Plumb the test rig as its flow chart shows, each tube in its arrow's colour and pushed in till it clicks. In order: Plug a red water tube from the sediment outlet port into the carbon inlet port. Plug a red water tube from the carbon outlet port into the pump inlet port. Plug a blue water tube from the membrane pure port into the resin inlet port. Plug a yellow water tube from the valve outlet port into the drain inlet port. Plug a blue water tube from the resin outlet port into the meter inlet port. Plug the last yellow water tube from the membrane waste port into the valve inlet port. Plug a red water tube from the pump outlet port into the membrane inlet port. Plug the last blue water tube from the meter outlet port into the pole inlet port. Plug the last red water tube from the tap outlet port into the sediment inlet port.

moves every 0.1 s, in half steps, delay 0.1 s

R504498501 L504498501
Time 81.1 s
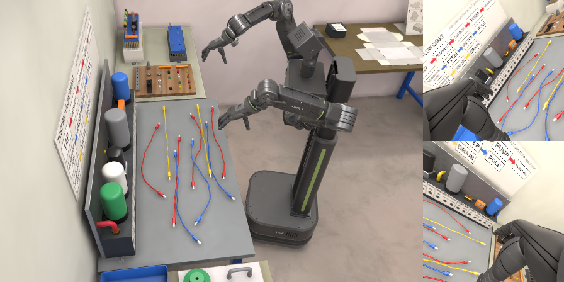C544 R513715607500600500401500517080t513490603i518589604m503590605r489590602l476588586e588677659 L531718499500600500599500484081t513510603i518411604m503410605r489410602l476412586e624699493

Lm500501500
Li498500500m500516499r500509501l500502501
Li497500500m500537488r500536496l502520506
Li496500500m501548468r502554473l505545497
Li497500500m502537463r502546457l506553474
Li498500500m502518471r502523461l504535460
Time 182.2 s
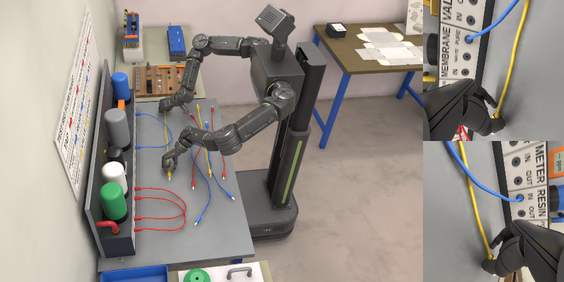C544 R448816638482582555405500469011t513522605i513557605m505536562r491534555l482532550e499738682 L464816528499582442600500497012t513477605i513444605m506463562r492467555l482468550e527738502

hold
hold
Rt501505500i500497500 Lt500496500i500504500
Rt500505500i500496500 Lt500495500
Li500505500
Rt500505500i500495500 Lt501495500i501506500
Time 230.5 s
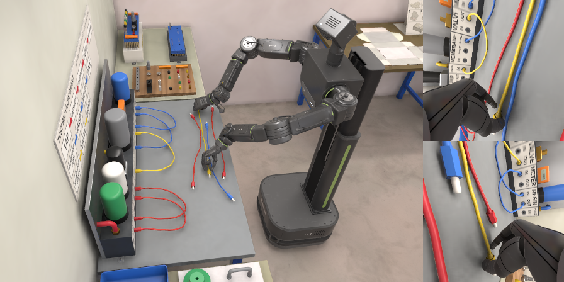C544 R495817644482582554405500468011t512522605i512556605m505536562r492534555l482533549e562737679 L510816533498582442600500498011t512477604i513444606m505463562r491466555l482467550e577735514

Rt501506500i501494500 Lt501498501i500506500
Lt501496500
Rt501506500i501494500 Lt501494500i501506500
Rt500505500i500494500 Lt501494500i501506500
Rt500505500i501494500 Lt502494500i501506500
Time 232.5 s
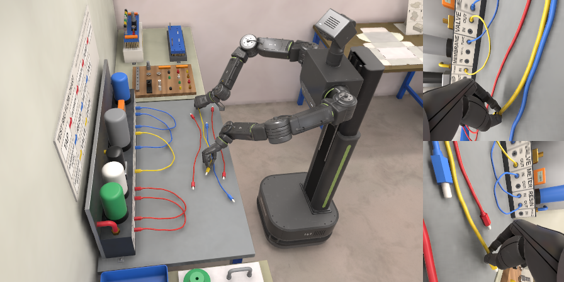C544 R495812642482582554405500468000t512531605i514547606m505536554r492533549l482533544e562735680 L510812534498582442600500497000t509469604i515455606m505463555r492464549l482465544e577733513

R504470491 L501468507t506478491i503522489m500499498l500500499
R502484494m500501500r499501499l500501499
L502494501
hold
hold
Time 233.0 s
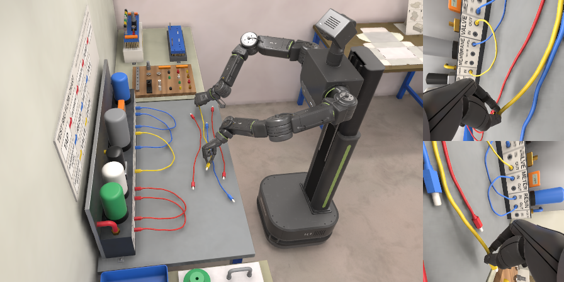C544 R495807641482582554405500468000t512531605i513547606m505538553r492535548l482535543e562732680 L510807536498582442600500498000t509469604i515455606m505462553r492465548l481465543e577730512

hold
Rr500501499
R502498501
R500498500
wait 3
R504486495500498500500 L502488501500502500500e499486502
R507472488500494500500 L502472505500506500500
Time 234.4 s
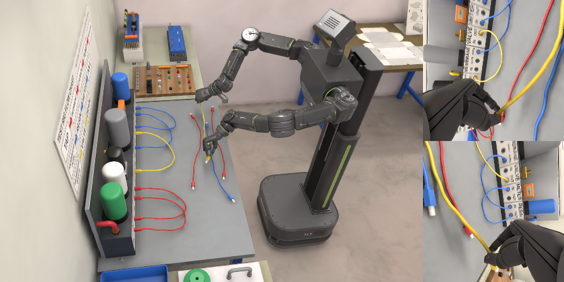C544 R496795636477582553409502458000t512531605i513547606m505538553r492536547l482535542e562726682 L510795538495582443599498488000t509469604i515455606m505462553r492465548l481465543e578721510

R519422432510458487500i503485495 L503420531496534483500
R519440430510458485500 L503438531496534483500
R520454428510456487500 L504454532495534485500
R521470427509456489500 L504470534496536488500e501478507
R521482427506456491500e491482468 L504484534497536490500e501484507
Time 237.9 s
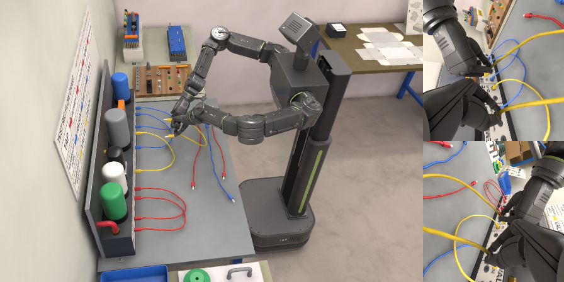C544 R466778575445583508489502401000t511531606i513546606m505538552r492536547l482535542e518716661 L468778550455583467557498418000t509469604i515455606m505462553r492465548l481465543e543713490

B534504500
B527503500
B518502500
B509501500
hold
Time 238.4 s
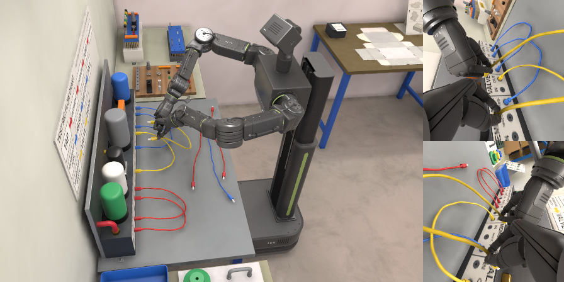C544 R449778571445583508489502401000t511531606i513546606m505538552r492536547l482535542e501716656 L452778546455583467557498418000t509469604i515455606m505462553r492465548l481465543e527713485

hold
hold
hold
hold
hold
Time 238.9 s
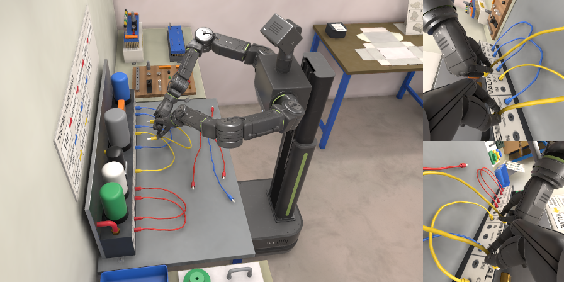C544 R449778571445583508489502401000t511531606i513546606m505538552r492536547l482535542e501716656 L452777546455583467557498418000t509469604i515455606m505462553r492465548l481465543e526713485

hold
hold
hold
hold
hold
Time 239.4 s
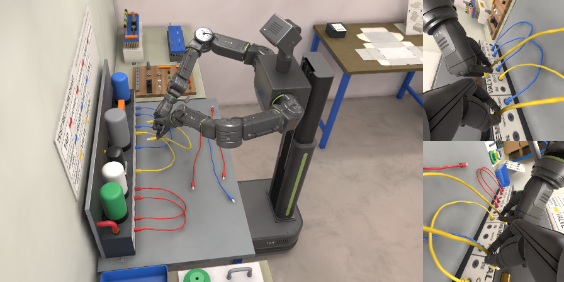C544 R449778571445583508489502401000t511531606i513546606m505538552r492536547l482535542e501716656 L451778546455583467557498418000t509469604i515455606m505462553r492465548l481465543e526713485

hold
hold
R498510499500498500500 L498510499500502500500
R492524499501496498500 L493522497501506498500
R483548495500494496500 L483546495501512496500
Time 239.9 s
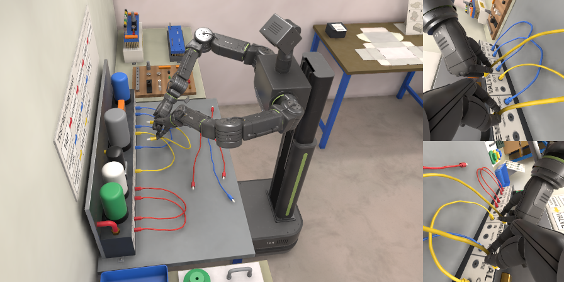C544 R449778571445583508489502401000t511531606i513546606m505538552r492536547l482535542e500717656 L451778546455583467556498418000t509469604i515455606m505462553r492465548l481465543e526713485

R474566494500490496500 L474566494502518494500
R468582494498488495500 L468584494505522493500
R466588493498486495500 L466590493505522493500
R465584495498488495500t503517494i503483494 L466582493504520495500e473532541
R466570493500490496500t503519493i503481492 L467568491503518497500e477538536
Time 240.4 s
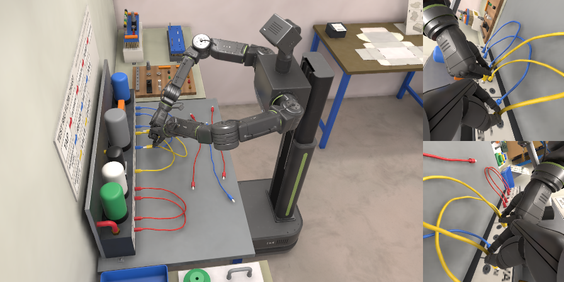C544 R443793569448586504497502400000t511531606i513546606m505538552r492536547l482535542e498724650 L446792545455586475546498411000t509469604i515455606m505462553r492465548l481465543e523719489

R470548494499492497500t504521492i504479491 L469546492e482540527
R474526496t504523491i504478490 L472526495500506500500
R482510497t503525490i503476489 L482510497500504500500
R487502499t504523491i504478490 L489502500
Rt504520492i504480491
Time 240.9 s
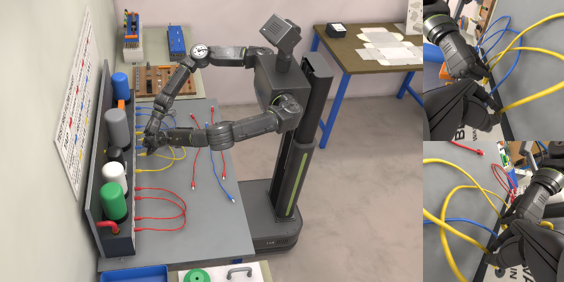C544 R436803568451587500502502400000t511531605i514546606m505538552r492536547l482535542e497732644 L438802543455587480538498408000t509469604i515455606m505462553r492465548l481465543e519726494

Rt503514495i503486495
hold
hold
L504498501
hold
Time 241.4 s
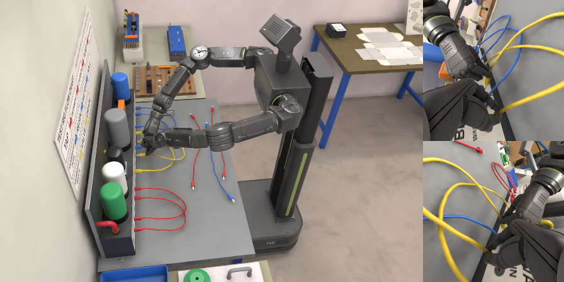C544 R435803568450587500502502400000t512531605i518546607m505538552r492536547l482535542e497733644 L438803543455587480537498407000t509469604i515455606m505462553r492465548l481465543e519727494

hold
R506498500
hold
hold
hold
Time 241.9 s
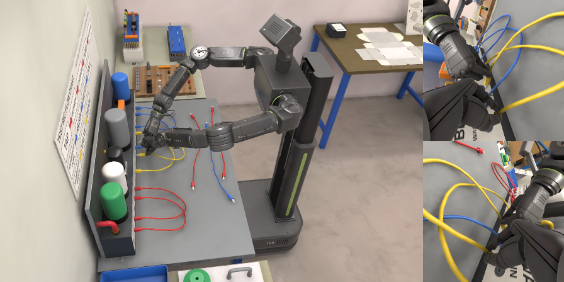C544 R435803568450587500502501400000t512531605i518546607m505538552r492536547l482535542e497733644 L438803543455587480537498407000t509469604i515455606m505462553r492465548l481465543e519727494

R502498501499508508500
R500498500498516514500 L504496501
R503498499499520519500
R503496497496520520500t501516495i498484494
R503496499496514516500t501514496i498486495
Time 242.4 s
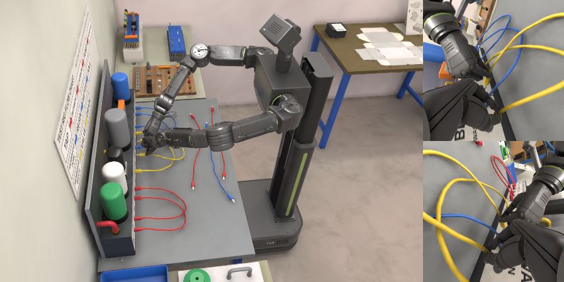C544 R435803568445583504495501400000t512531605i518546607m505538552r492536547l482535542e497730643 L438803543455587480537498407000t509469604i515455606m505462553r492465548l481465543e519727494

hold
hold
R502498501499502502500
hold
L504498501
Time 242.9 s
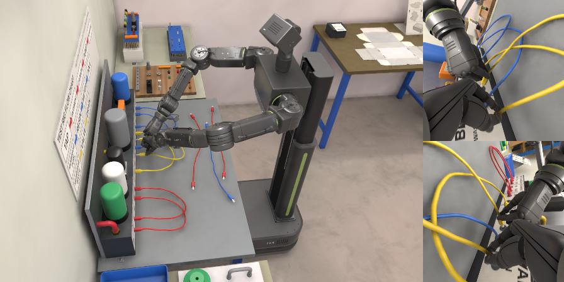C544 R435803568440580506489499401000t511531606i516546606m505538552r492536547l482535542e498735646 L438802543455587480537498407000t509469604i515455606m505462553r492465548l481465543e519727494

hold
L502498501
R503500499501500498500
R501502498 L500498500
R501502498501502496500 L500500500
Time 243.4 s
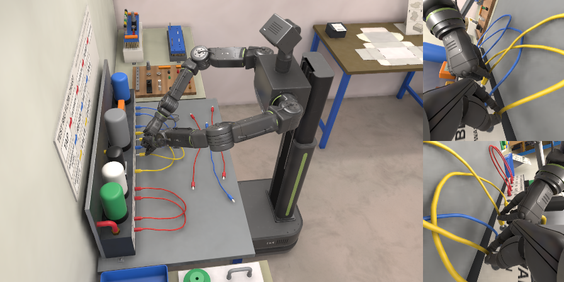C544 R434803568440580506489499401000t511531606i516546606m505538552r492536547l482535542e498735646 L437802543455587480537498407000t509469604i515455606m505462553r492465548l481465543e519727495

R498502499 L498500499
R494500498 L496500500
R490498498 L494498500
R490498498 L491496501
R492498499 L492498499
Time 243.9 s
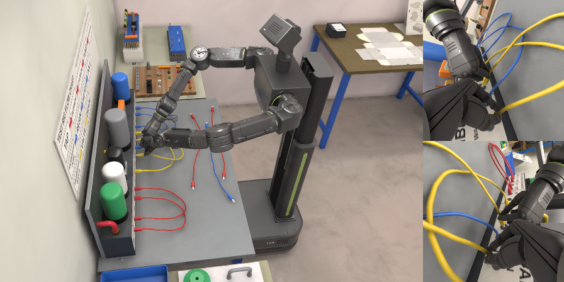C544 R433803567441581507488500401000t511531606i516546606m505538552r492536547l482535542e497734644 L436803543455587480537498407000t509469604i515455606m505462553r492465548l481465543e519729495

hold
hold
Rt503517494i501484493
Rt503519493i501482492
Rt504521492i502480491
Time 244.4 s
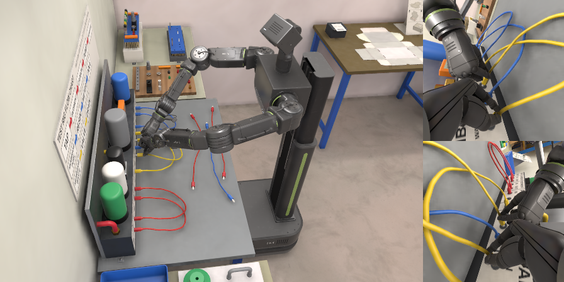C544 R432803567441581507488500401000t510530606i514544606m505538552r492536547l482535542e497734642 L435803543455587480537498407000t509469604i515455606m505462553r492465548l481465543e519730495

R499500502t505525490i504478490 L500498500
R492500499t505527489i504476488 L492498499
R486500498 L486500498
R481500499i504476488 L482500497
R481500499 L483502495
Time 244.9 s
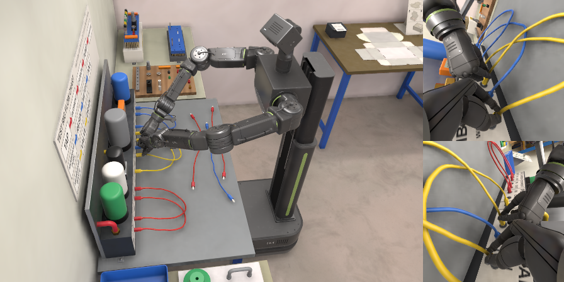C544 R431803567442581507488500401000t510531606i515545606m505538552r492536547l482535542e497733641 L433803543455587480537498407000t510469604i515455606m505462553r492465548l481465543e519731496

R480500501 L483500495
R478502502 L479504494
R477504504 L480506492
R475502507e500506489 L479504487
R472504510 L478506485
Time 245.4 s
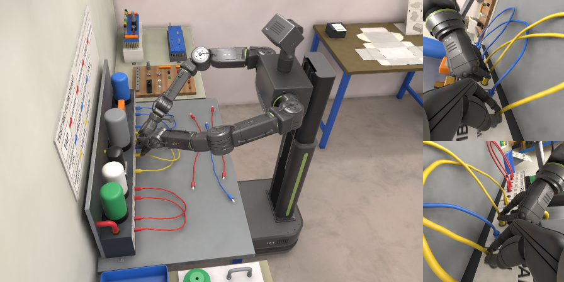C544 R429803566442581507488500401000t511530606i514544606m505538552r492536547l482535542e497732637 L432802542455587480537498407000t510469604i516455606m505462553r492465548l481465543e518735498

R473506513 L477506482
R473506513
hold
R484506509 L485504490
R493504506 L493502495
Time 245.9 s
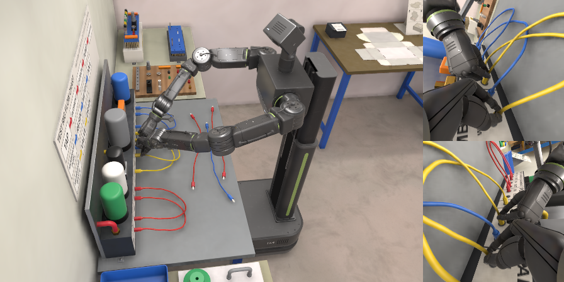C544 R429803567442581506489499401000t512530606i515545606m505538552r492536547l482535542e497733636 L432802542455587481537498407000t511468604i516455606m505462553r492465548l481465543e518737498

R503504503 L502500501
R508500501 L509500506
R508498501 L509498504e496476499
L507498503e497484501
Le499490502
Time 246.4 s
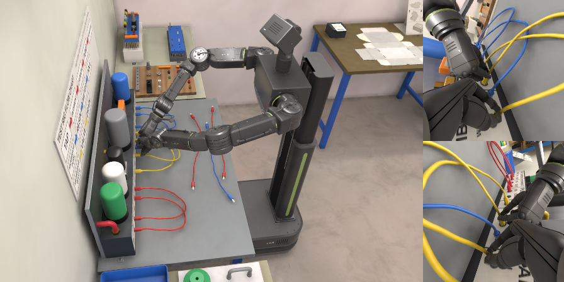C544 R429803566442581507488500401000t511531606i514545606m505538552r492536547l482535542e497734640 L432803542455587480537498407000t510468604i515455606m505462553r492465548l481465543e518733497

hold
hold
hold
hold
Rt505526489m500500501 Lr500499499
Rt504518493i503483493m500499503r500499501l500499501 Lt505486495i501515493m500501502r500500501l501500501
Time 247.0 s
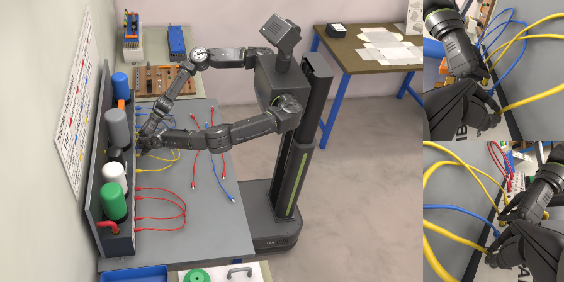C544 R430803567441581507488500401000t510531606i514545606m505538552r492536547l482535542e497734641 L432803542455587480537498407000t509468604i515455606m505462553r492464547l481465543e518731497

Rt502503497i500499498m500499505r500499503l500499502 Lt504499499i499501498m500501506r500502503l500500503
Rt502493499i499510500m500498507r500497506l501497505 Lt503509501i497490500m500500506r500503506l501501506
Rt503492499i499514500m500499507r500498507l501498506 Lt503510500i495488499m500500505r500501506
R506498500t503491500i499512499m500498504r500499505l500499505 Lt504510501i497488500m500500505
Rt501495500i500505499m500500502 Lt501505500i498495500m500501503r500499503l500501502
Rt500499500m500501501r500500501l500500501 Lt500501500i499499500m500500502r500500502
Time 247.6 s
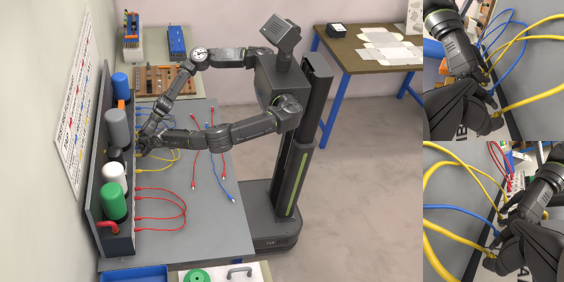C544 R430803567441581507488500401010t513523604i513556606m505536561r492533554l482532548e497734641 L433803542455587480537498407010t512477604i513445605m505463560r492466554l482466549e518731497

Ri500498500m500501501r500500501l500500501 L504498501i500501500
R506496500 L506496502
R508490501 L508490501
R514480503 L514480502500498500500
R520470508500502500500 L519468501498496499500
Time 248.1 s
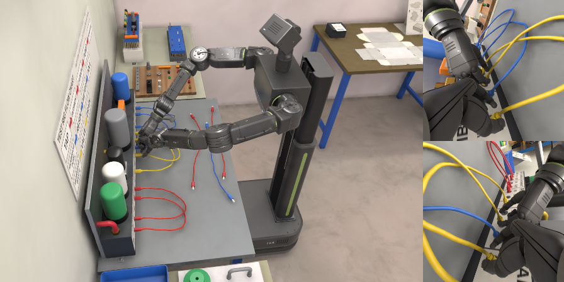C544 R430802567441581507488500401011t513522604i513556605m505536562r492534555l482533550e497734641 L433802542455587480538498407012t512478604i513443605m505463562r492466556l482467550e518731496

R527462518504506500500 L527462496496492499500e504452491
R531458530507512499500 L532460489492484499500e508452486
R532464543512520498500 L534466479487474495500e511464483
R534474555515526495500 L533476470485466494500e512480481
R533486563517530496500 L531486465483460493500
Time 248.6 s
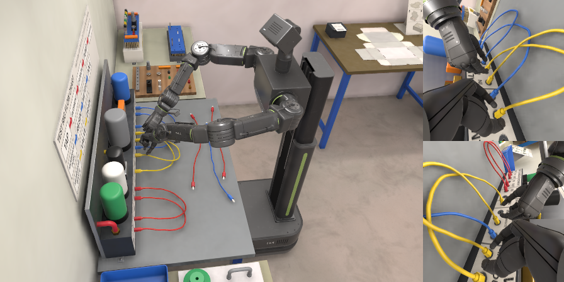C544 R436795572443581515480504402011t513522604i513556605m505536562r492534555l482533550e498730648 L438795540459587471547493412012t512478604i513443605m505463562r492466556l482467550e520721493

R531494567516532493500 L530494463483458495500
R533498567513532494500 L529496460484458496500
R533498569511532494500e509488532 L529496460488456497500
R533498569508532497500e510490534 L530498458492456499500
R533498569503532497500e512494539 L532498457496456500500
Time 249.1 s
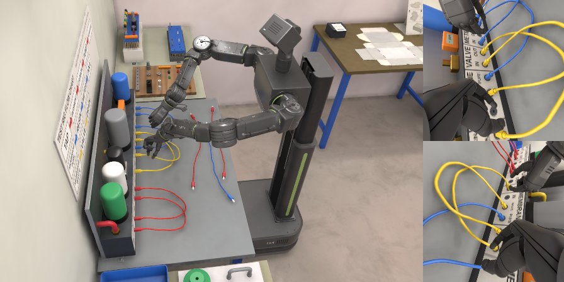C544 R443794587452580535459515410011t513522604i513556605m505536562r492534555l482533550e500727656 L445794531474584452571482432012t512478604i513443605m505463562r492466556l482467550e522719491

R533500569497532501500e516502545 L532500457498456506500
R532500571492532503500 L532500459501456509500
R533504569489532506500 L532504459503456514500
R533508569488532508500 L532508459504458517500
R533512569487530510500 L532512459503458519500
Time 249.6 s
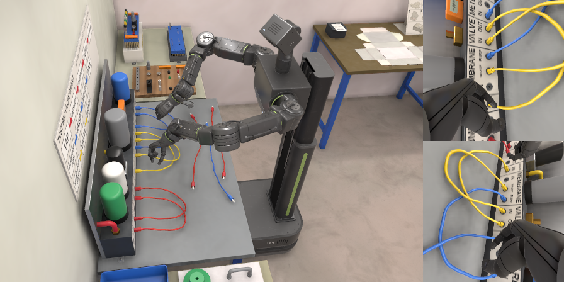C544 R449794602460581542439510422011t513522604i513556605m505536562r492534555l482533550e504728667 L452794521486583445590487458012t512478604i513443605m505463562r492466556l482467550e524719487

R531514567489530511500 L530512458501458518500e507514488
R530512564491530507500 L529510460500460515500
R528506559493528506500 L528508464499462513500
R522504548496522505500 L523504470499470508500
R517500533499514504500 L516502481499480504500
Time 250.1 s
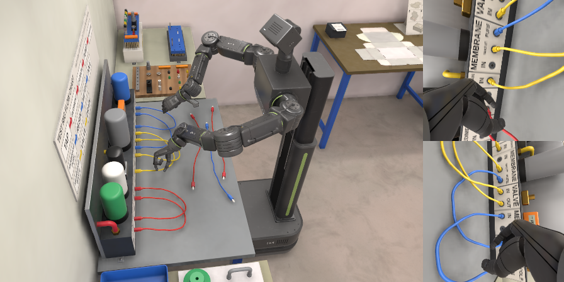C544 R456797616464582544423501436011t513522604i513556605m505536562r492534555l482533550e511732678 L458797513493582443599499486012t512478604i513443605m505463562r492466556l482467550e526722483

R510500519 L509500489499490502500
R506500507500504500500
hold
R503498499
hold
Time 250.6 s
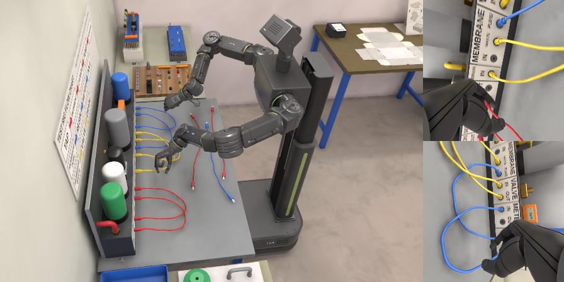C544 R457797619465582546420499440011t513522604i513556605m505536562r492534555l482533550e513733680 L459797511496582443600500492012t512478604i513443605m505463562r492466556l482467550e526723483

hold
R502498501 B496500500
L502498501 B485500500
B469500500
B456500500
B448501500
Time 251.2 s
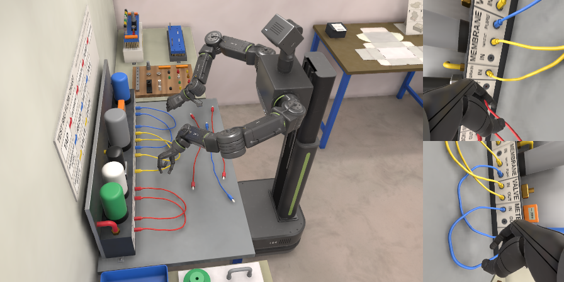C544 R462798620466582546420500440011t513522604i513556605m505536562r492534555l482533550e520733682 L464798512496582443600499492012t512478604i513443605m505463562r492466556l482467550e533723483

B447501500
B452500501
B462500501
B476500500
hold
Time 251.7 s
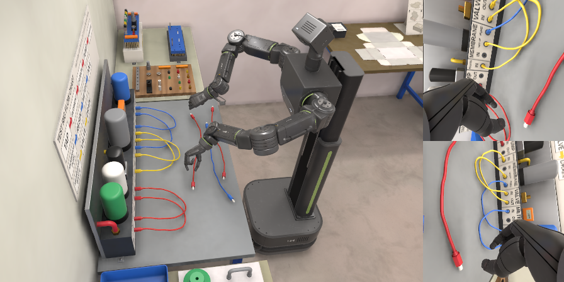C544 R490796623465582546420499440011t513522604i513556605m505536562r492534555l482533550e545733684 L492796515496582443600500493012t512478604i513443605m505463562r492466556l482467550e559723487

hold
hold
hold
hold
hold
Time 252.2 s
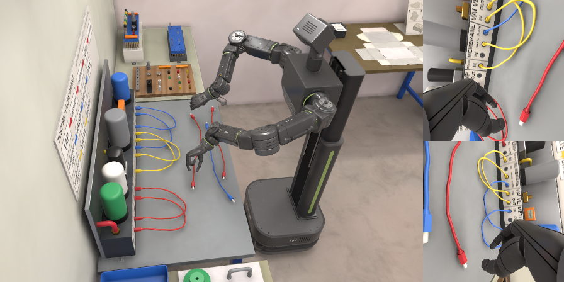C544 R491797624466582546420500440011t513522604i513556605m505536562r492534555l482533550e547733685 L493797516496582443600499492012t512478604i513443605m505463562r492466556l482467550e561723488

hold
hold
hold
hold
hold
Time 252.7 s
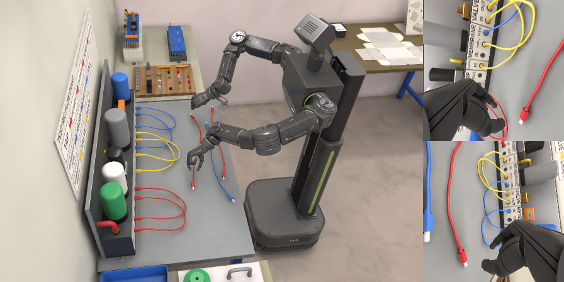C544 R491797624465582546420500440011t513522604i513556605m505536562r492534555l482533550e548733685 L493797516496582443600500492012t512478604i513443605m505463562r492466556l482467550e561723487

R502510501 L503510499500502500500
R498526499 L501526498500504500500
R496550500 L499550497500508500500
R493564501 L498566499500510500500
R496572500 L499572497500510500500
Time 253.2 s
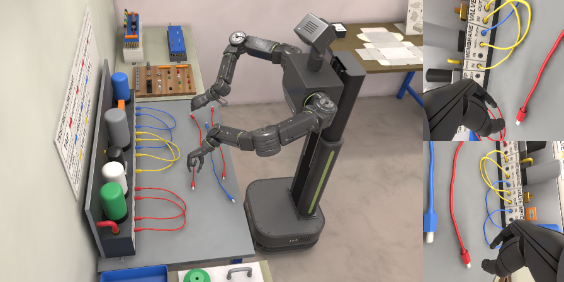C544 R491801624465582546420500440011t513522604i513556605m505536562r492534555l482533550e547735684 L493801516495582443600500490012t512478604i513443605m505463562r492466556l482467550e561725488

R497568501 L500568500500508500500e492540514
R500556500500498500500 L501556498e492530514
R502542501 L503542499
R503528499 L502528501
R502518501 L502518501
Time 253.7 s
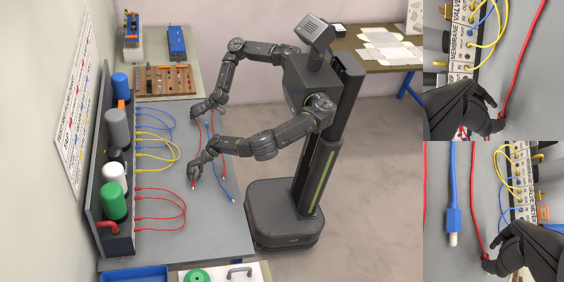C544 R490814624465582546420500440011t513522604i513556605m505536562r492534555l482533550e546742681 L493814515492582443599499485012t512478604i513443605m505463562r492466556l482467550e560733490

Re495500491
hold
hold
Rt500503499i500497499 Li500501500
Rt501508498i501492498m500500498r500500498l501501498
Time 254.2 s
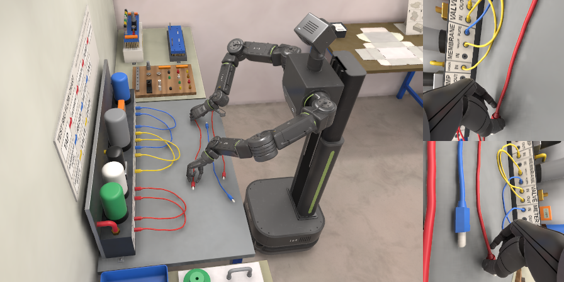C544 R490817624465582546420500440011t512523604i513556605m505536562r492534555l482533550e546742680 L493816515492582443599499485012t512478604i512443605m505463562r492466556l482467550e559734491

Rt502513497i502488497m500500497
Rt502517495i502485495r500500497 Lt501496500i501505500
Rt502515495i502487495m500500497l500500498
Rt501508498i501493498m500500497r500500498l500500498 Li501506500
Rt500503500i500498500r500500498 Lt500496500i501507500
